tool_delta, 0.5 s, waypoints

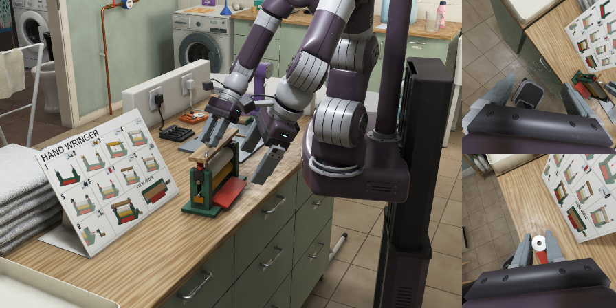R -60 603 1466, -42 79 -44, -73 -1 69, 28. L 48 477 1044, -42 89 16, -18 -26 95, 94. Base. Camera 836, 0 40 92, 100 0 0

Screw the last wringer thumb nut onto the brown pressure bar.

R509500509500501500473 L500500500 B500500500
